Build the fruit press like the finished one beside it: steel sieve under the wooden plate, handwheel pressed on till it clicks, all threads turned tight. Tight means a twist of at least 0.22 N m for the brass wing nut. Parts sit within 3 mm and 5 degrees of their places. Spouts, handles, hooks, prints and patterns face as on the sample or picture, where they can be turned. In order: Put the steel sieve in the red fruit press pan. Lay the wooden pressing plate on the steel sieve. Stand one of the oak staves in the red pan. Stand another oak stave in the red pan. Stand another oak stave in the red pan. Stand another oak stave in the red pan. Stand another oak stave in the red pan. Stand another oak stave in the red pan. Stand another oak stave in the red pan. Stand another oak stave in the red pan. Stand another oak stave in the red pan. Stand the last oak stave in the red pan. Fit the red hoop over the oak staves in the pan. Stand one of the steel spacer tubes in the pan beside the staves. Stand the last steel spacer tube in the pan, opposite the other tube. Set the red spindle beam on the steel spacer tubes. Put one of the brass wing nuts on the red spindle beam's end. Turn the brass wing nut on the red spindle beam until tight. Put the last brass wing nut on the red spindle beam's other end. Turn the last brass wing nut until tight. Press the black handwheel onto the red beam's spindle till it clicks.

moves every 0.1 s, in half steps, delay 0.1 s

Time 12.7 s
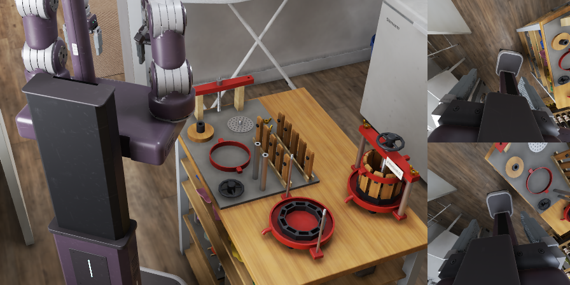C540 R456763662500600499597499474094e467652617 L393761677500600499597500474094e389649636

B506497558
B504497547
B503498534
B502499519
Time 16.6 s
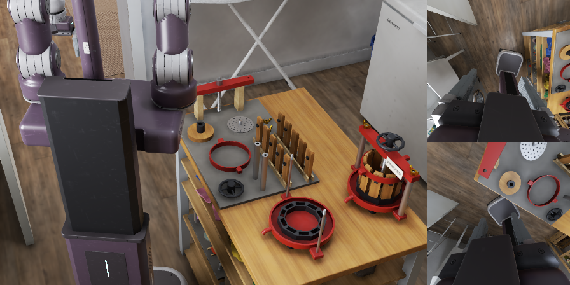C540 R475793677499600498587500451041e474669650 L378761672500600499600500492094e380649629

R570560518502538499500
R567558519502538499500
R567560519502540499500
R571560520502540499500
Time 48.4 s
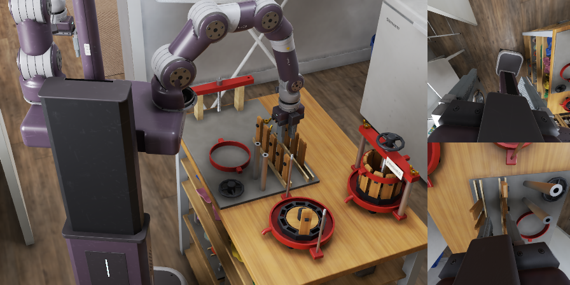C540 R563814630501600499410500456032e537693618 L378761672500600499600500492094e380649629

R458504546502512501500
R474502524502506501500
R490500507
hold
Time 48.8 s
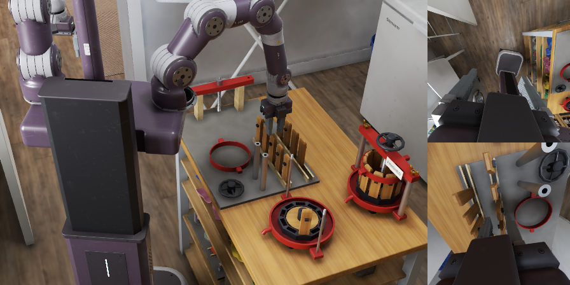C540 R555815639500600499407500464032e533693626 L378761672500600499600500492094e380649629

R499498498502500501500
hold
hold
hold
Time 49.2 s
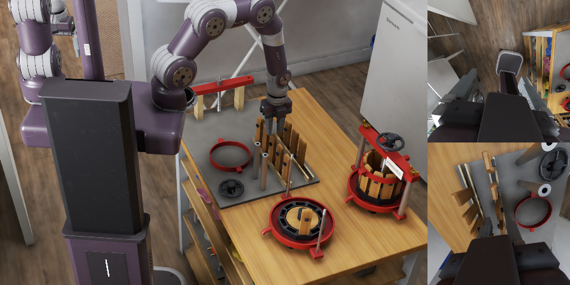C540 R555816639500600500407500464032e533693626 L378761672500600499600500492094e380649629

hold
R499506498
R499518498
R499532498
R499540498
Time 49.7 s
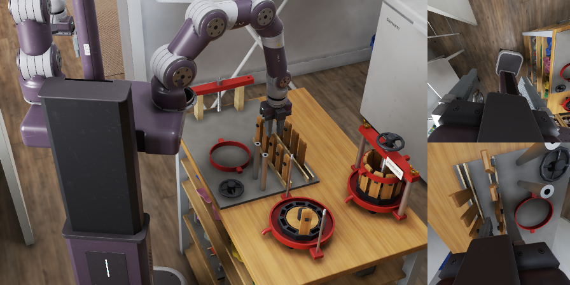C540 R555818639500600500407500464032e534695627 L378761672500600499600500492094e380649629

R499536498
R498524499500500500491
R498512499
hold
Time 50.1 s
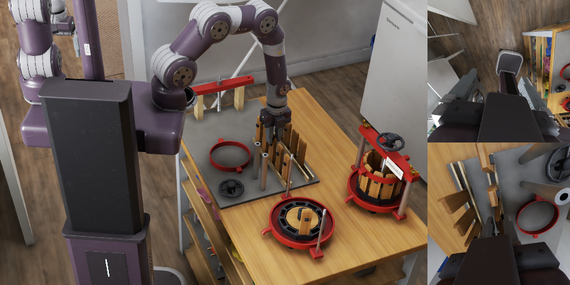C540 R555826639499600500407499464023e536702628 L378761672500600499600500492094e380649629

hold
R497498497501500498477
hold
hold
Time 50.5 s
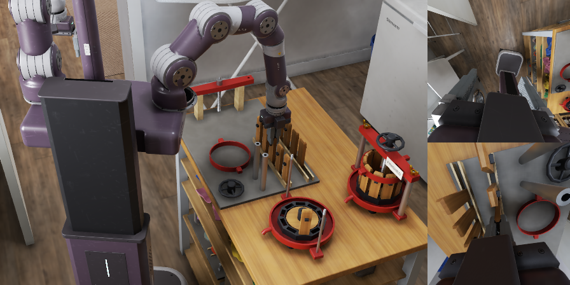C540 R555826639500600500407500464011e536702628 L378761672500600499600500492094e380649629

hold
R499496498
R499484498
R498466499
R498440499
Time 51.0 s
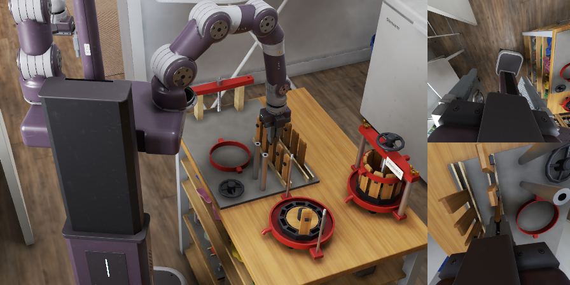C540 R555824639500600500407500464011e535701628 L379761672500600499600500492094e380649629

R499418498
R499398498499494502500
R499388496499486502500
R504388487499476502500
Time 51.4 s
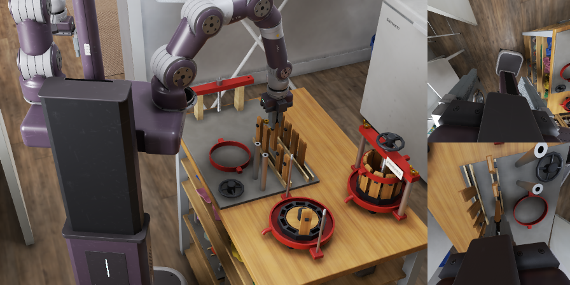C540 R555806639500600500408500461011e531687625 L378761672500600499600500492094e380649629

R509392476500466500500
R518406459500462500500
R526426447498462501500
R531452436498462501500
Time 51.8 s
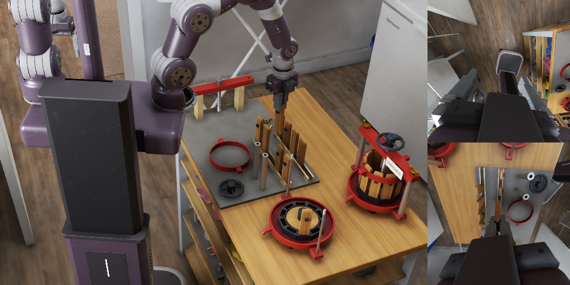C540 R558785633501600501420501440011e523671617 L378761672500600499600500492094e380649629

R532474432498460499500
R530490434498460499500
R529500435498462499500
R526508437498462499500
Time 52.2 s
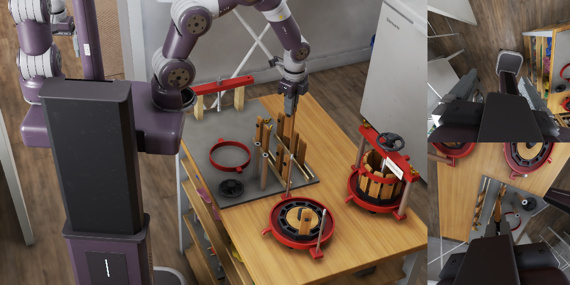C540 R565781620500600500440500420011e524667608 L378761672500600499600500492094e380649629

R524510438498462499500
R519510441498462499500
R518510443498460499500
R518510443498460499500
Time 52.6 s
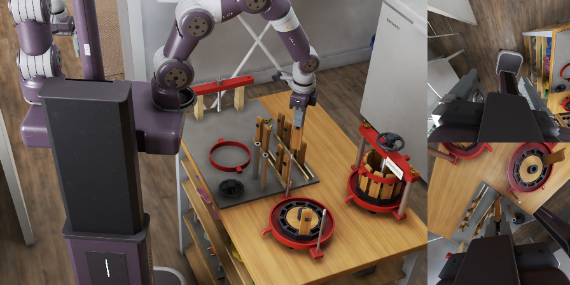C540 R570783607500600500465500406011e528670602 L378761672500600499600500492094e380649629

R517510440500462500500
R515510440501462498500
R516510438499462498500
R514510435498462499500
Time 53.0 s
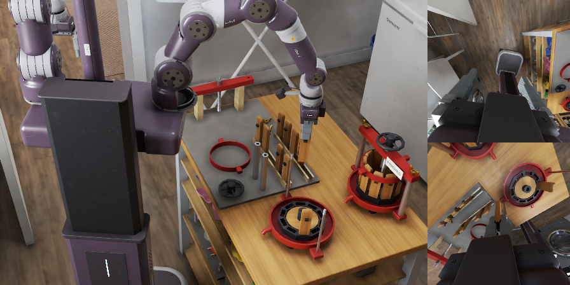C540 R574786595500600501493501400011e531672595 L378761672500600499600500492094e380649629

R515510434498462499500
R514512429498462499500
R513512425498462499500
R514514417498462499500
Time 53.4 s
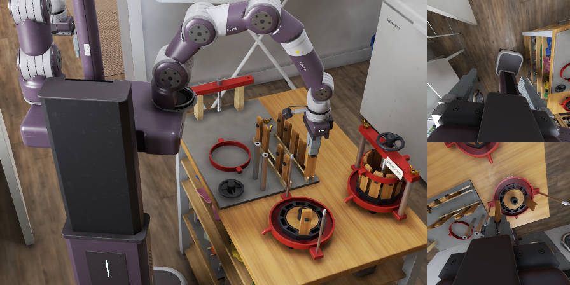C540 R578789580499600500521501402011e534676587 L378761672500600499600500492094e380649629

R514516408498462499500
R512516401499464498500
R508516400499466498500
R504512420498474499500
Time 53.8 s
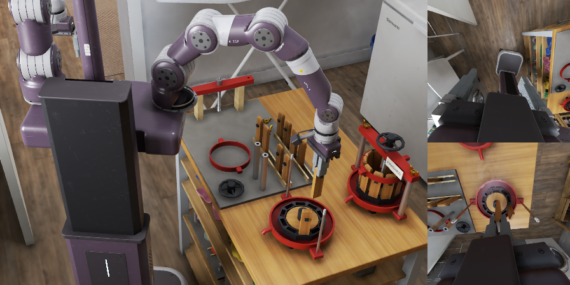C540 R581792561500600501547501412011e537682576 L378761672500600499600500492094e380649629

R502508449498484499500
R501502475
hold
hold
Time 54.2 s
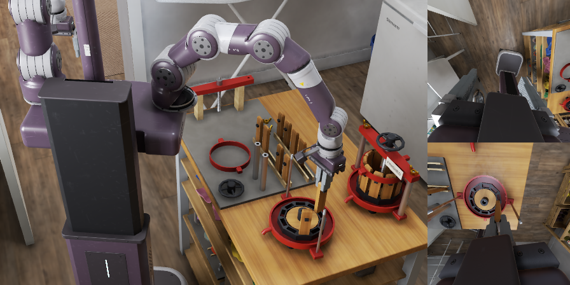C540 R582794551500600500556500417011e538686569 L378761672500600499600500492094e380649629

hold
hold
hold
R498510501
R498526501
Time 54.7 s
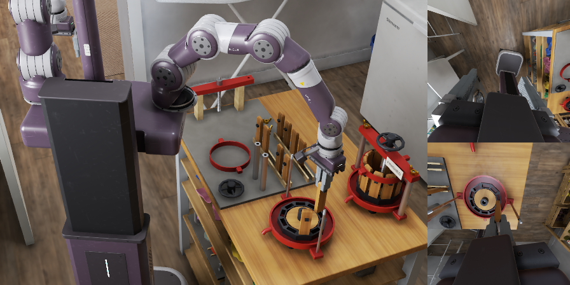C540 R582794551500600500556500417011e537686569 L378761672500600499600500492094e380649629

R498546501500498500500
R498560501
R498566501
R498564499
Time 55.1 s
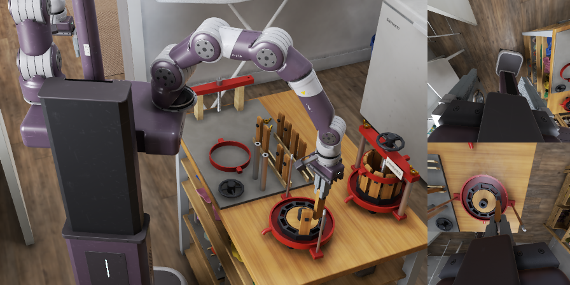C540 R581804551500600500556501417011e540692568 L378761672500600499600500492094e380649629

R498554501
R498540501
R498530501
R498528499
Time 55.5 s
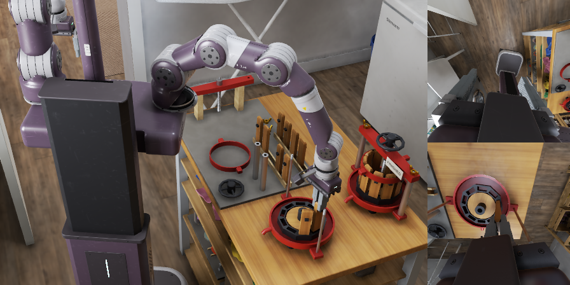C540 R582816551500600500556500417011e543702566 L378761672500600499600500492094e380649629

R498524501
R498518501
R498510501
hold
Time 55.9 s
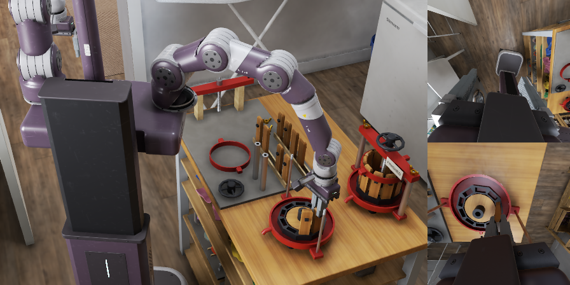C540 R581821551500600500556500417011e544706566 L378761672500600499600500492094e380649629

hold
R498502501500500500521
hold
hold
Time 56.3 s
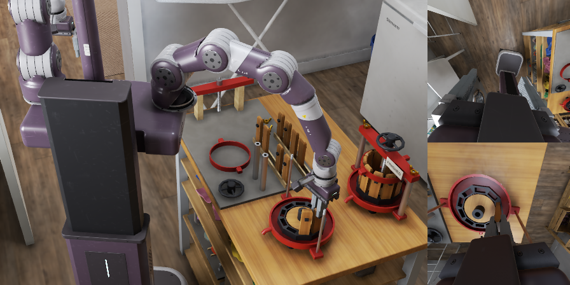C540 R581821551500600500556500417012e544707566 L378761672500600499600500492094e380649629

hold
R498488499
R498472499
R500454506500508500500
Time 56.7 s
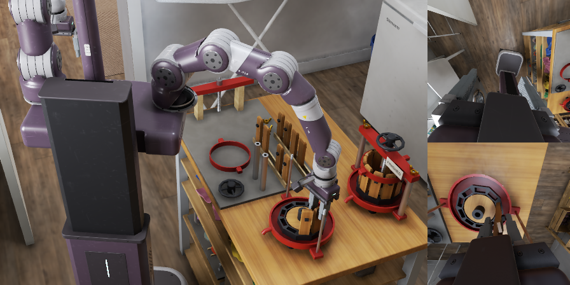C540 R581821551500600500556500417032e544707566 L378761672500600499600500492094e380649629

R501438517500518500500
R505440533500528500500
R509456548500534500500
R511474557502538501500
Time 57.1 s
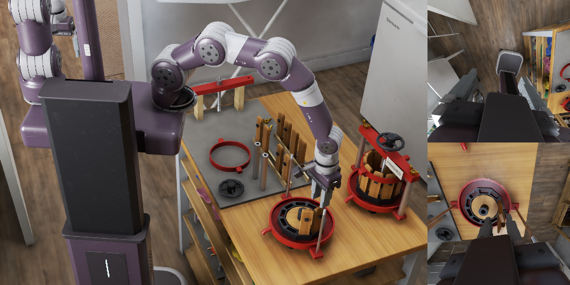C540 R582810555500600500546500411032e543697569 L378761672500600499600500492094e380649629

R508486559502538501500
R505494554502536501500
R502498551500536500500
R499500546500536500500
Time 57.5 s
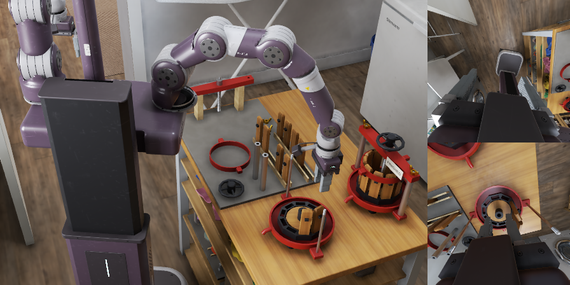C540 R584807566500600500520500402032e543694577 L378761672500600499600500492094e380649629

R498502543502538499500
R497504541502538499500
R495506540500536500500
R493506540500536500500
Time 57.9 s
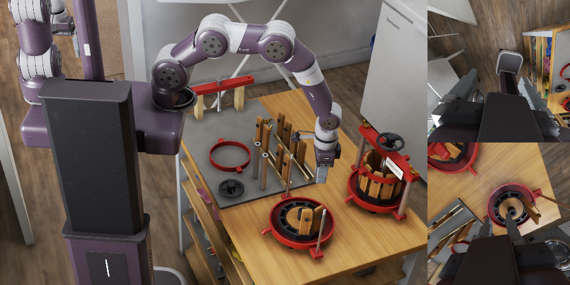C540 R585808576500600500492500400032e544694582 L378761672500600499600500492094e380649629

R491504537502536501500
R490504537502536501500
R488504536500536500500
R488506536501538498500
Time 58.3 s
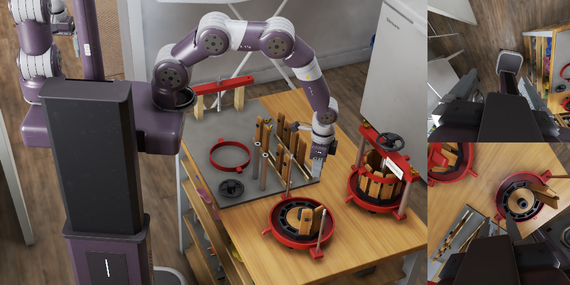C540 R583809584500600500466500406032e545694587 L378761672500600499600500492094e380649629

R486506535501538498500
R483504537502536501500
R481504538502536501500
R480506540500536500500
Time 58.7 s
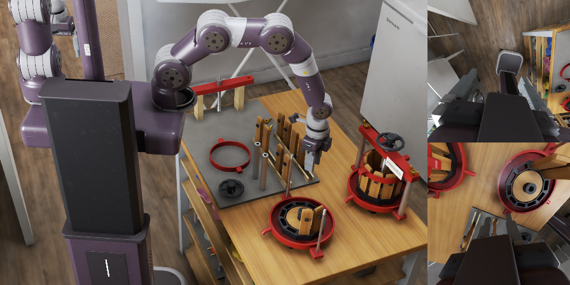C540 R580811592500600500442500419032e544694592 L378761672500600499600500492094e380649629

R476506541500538500500
R471508544502538501500
R468508547502536499500
R461508549501536498500
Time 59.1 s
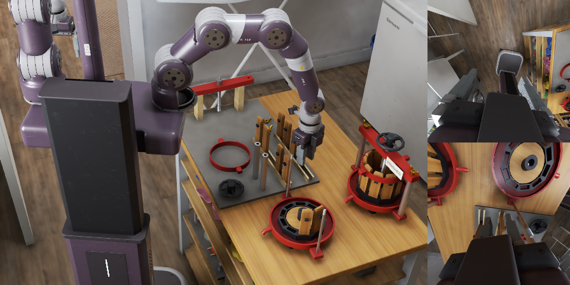C540 R576813600500600500422500438032e543693598 L378761672500600499600500492094e380649629

R455508549500536500500
R459508542502530501500
R468506530502520501500
R479502517502512501500
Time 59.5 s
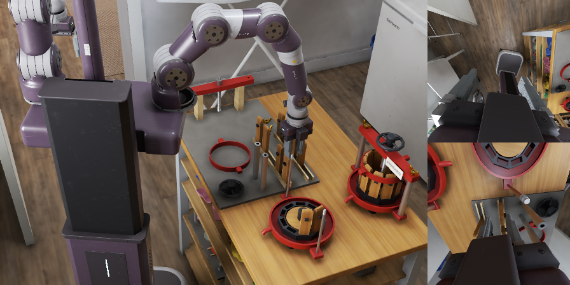C540 R568815611500600499409500459032e541693606 L378761672500600499600500492094e380649629

R490498507
R496498501
hold
hold
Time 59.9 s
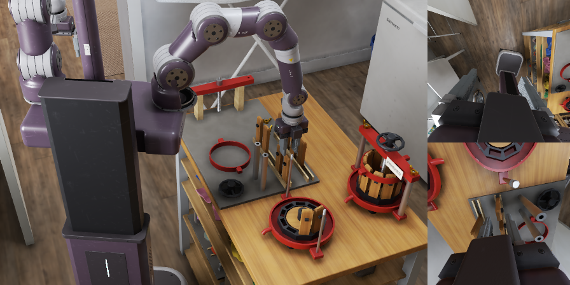C540 R565815613500600500407500464032e540693608 L378761672500600499600500492094e380649629

R498508499
R498518499
R496534499
R498542499
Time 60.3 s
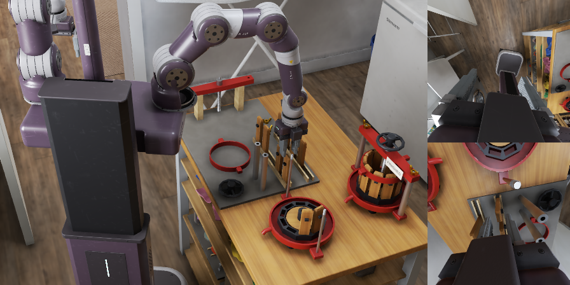C540 R565817613500600500407500464032e541695608 L378761672500600499600500492094e380649629

R498538499
R498524499500500500491
R498512499
hold
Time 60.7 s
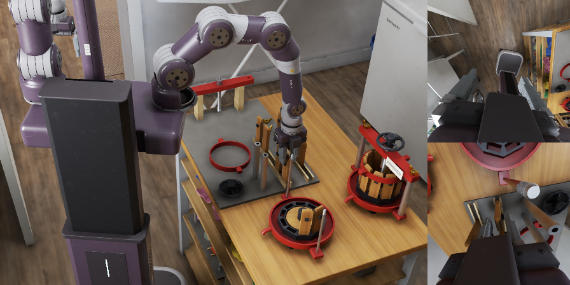C540 R565825613499600500407499464022e543702608 L379761672500600499600500492094e380649629

hold
R496498499501500498477
hold
hold
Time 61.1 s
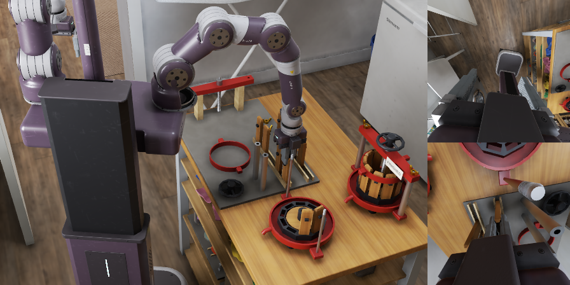C540 R565826613500600500407500464011e543702608 L378761672500600499600500492094e380649629

hold
R498496499
R498486499
R499472498
R495456494500498500500
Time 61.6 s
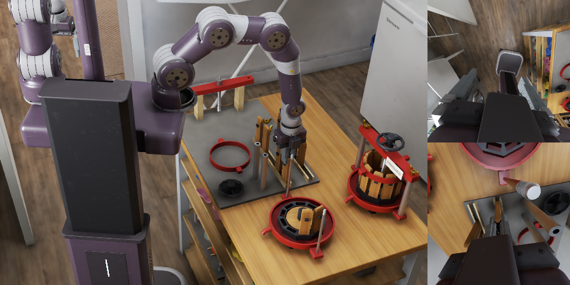C540 R565825613500600500407500464011e543701608 L379761672500600499600500492094e380649629

R487448488500496500500
R470452466500492500500
R452464443498488501500
R445478424498482501500
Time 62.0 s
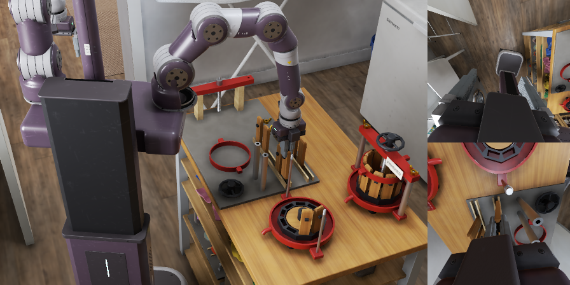C540 R562816610501600500408501461011e540692605 L378761672500600499600500492094e380649629

R446486412499478502500
R457492402500474500500
R470496396498472499500
R485498392498470501500
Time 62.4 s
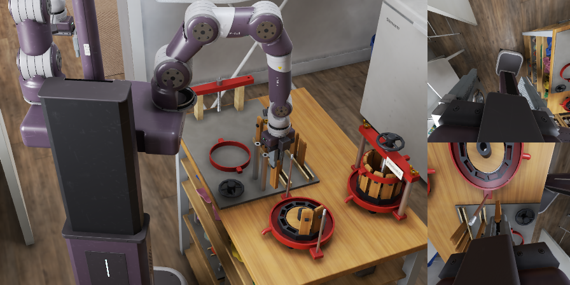C540 R552812593500600501415501447011e536687592 L378761672500600499600500492094e380649629

R500498392498470501500
R520498395498472499500
R533498399498474499500
R544498404498478501500
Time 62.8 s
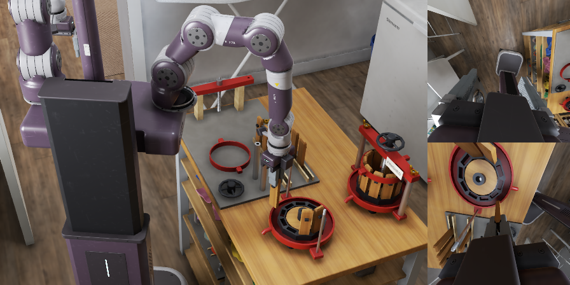C540 R552812571500600500428501431011e535687576 L378761672500600499600500492094e380649629

R549498416498484501500
R542498439498488499500
R530498461
R514498481
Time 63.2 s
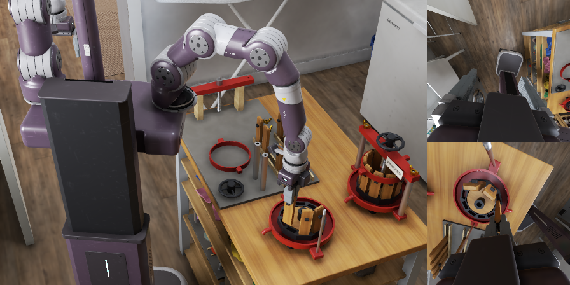C540 R561812554499600500438500422011e536690566 L378761672500600499600500492094e380649629

R502498494500498500500
R500496500
hold
hold
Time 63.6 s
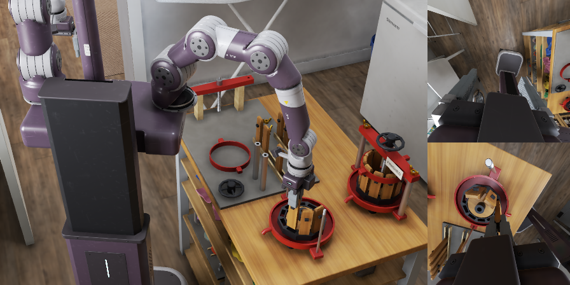C540 R563812551500600500439500421011e536691564 L378761672500600499600500492094e380649629

hold
R499508502
R501518504
R499522504
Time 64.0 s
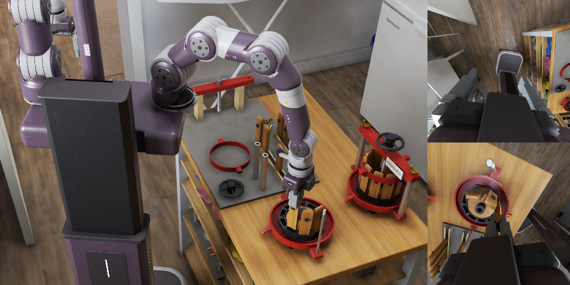C540 R564813552500600500439500421011e537692564 L378761672500600499600500492094e380649629

R498522501
R498524499501502498500
R498524499
R500520500
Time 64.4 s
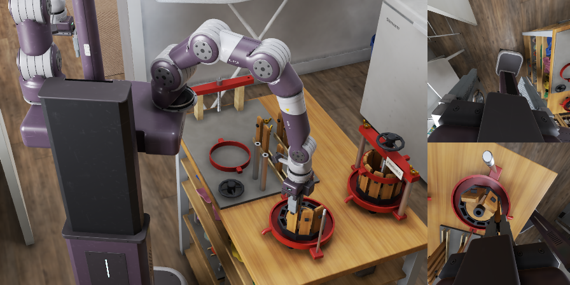C540 R564819552500600500438500421011e538697564 L378761672500600499600500492094e380649629

R500514500498500499500
R499508502
hold
hold
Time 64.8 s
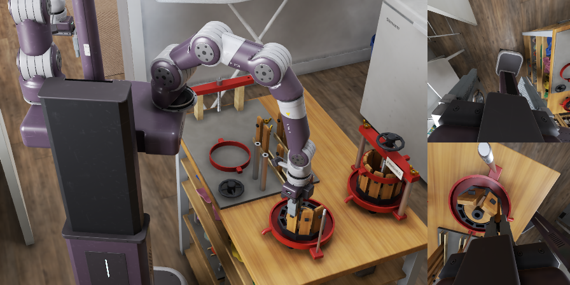C540 R564821552500600500438499421011e539700564 L378761672500600499600500492094e380649629

hold
R498500499501500498521
hold
hold
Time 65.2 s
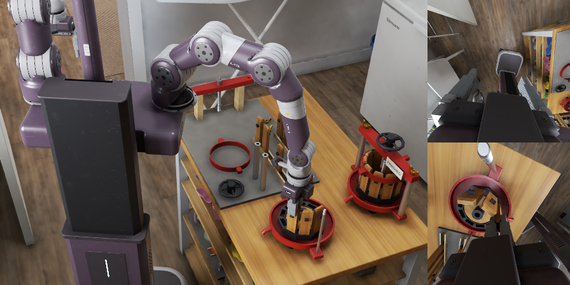C540 R564821552500600500438500421025e539700563 L378761672500600499600500492094e380649629

hold
R498488501
R498472501
R498456501
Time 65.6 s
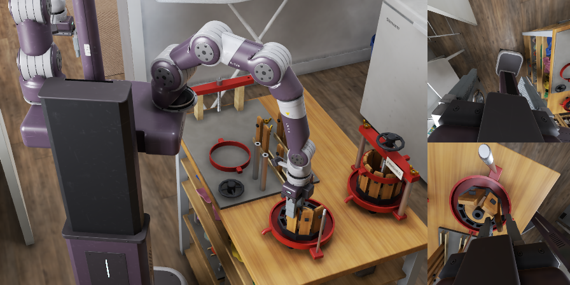C540 R564820552500600500438500421032e539699564 L378761672500600499600500492094e380649629

R499444504
R507452521499502502500
R520476547499506502500
R532496576500510500500
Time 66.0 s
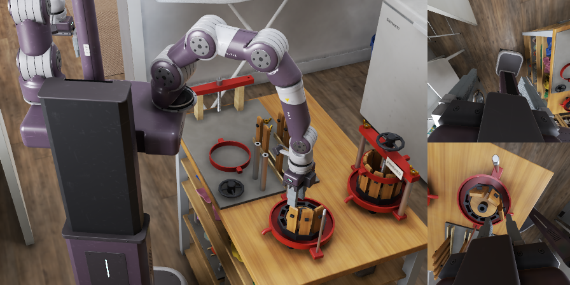C540 R565811555500600500437500422032e537691566 L378761672500600499600500492094e380649629

R537504596502514499500
R537504604502518499500
R534504607500522500500
R527506610500524500500
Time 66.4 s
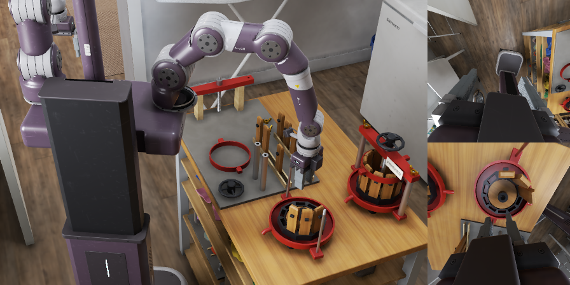C540 R573812574500600499429500430032e541691579 L379761672500600499600500492094e380649629

R524506611502526499500
R520506612502528499500
R517506613502528499500
R513506614502526499500
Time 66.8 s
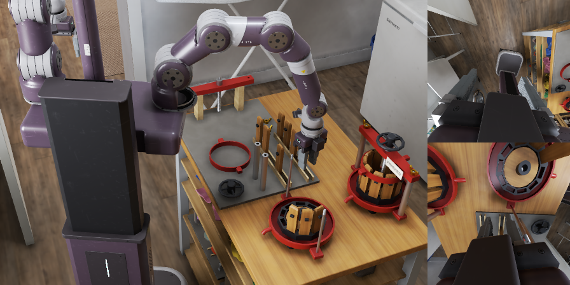C540 R578813598500600499417499445032e545694595 L378761672500600499600500492094e380649629

R509506613502522499500
R503506611502520499500
R500506610502518499500
R496504593502512501500
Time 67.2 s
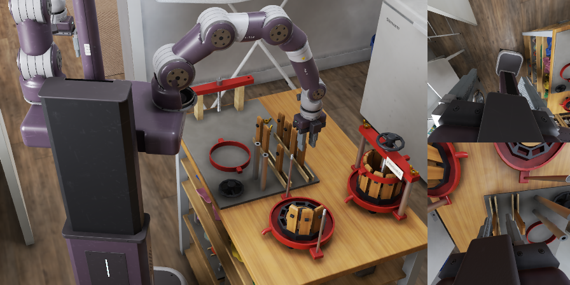C540 R580815621500600499409500459032e544698610 L378761672500600499600500492094e380649629

R496502565502508501500
R495500538
R498500514502502499500
R498498501
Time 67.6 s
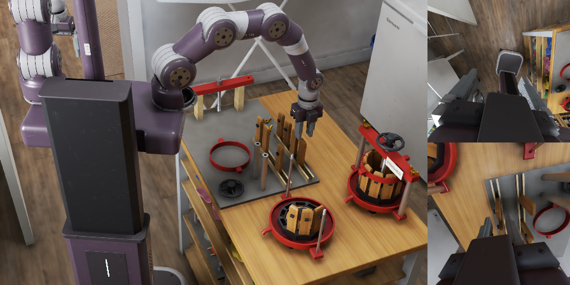C540 R580816634500600499407500464032e543700620 L378761672500600499600500492094e380649629

R499498498
hold
R499504498
R499512498
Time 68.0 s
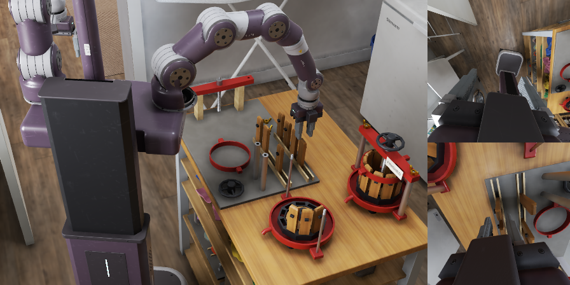C540 R580816634500600499407500464032e543701620 L378761672500600499600500492094e380649629

R497524497
R499536498
R496540499
R498530499
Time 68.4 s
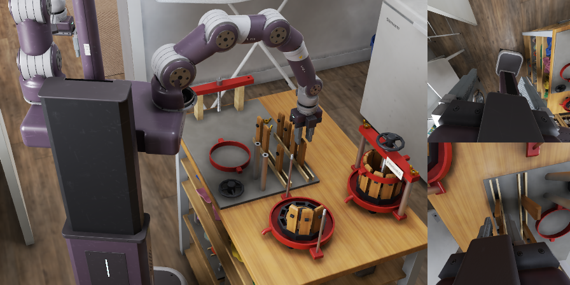C540 R580822634500600499407500464032e544705620 L378761672500600499600500492094e380649629

R498516499502500501491
R499506498
hold
hold
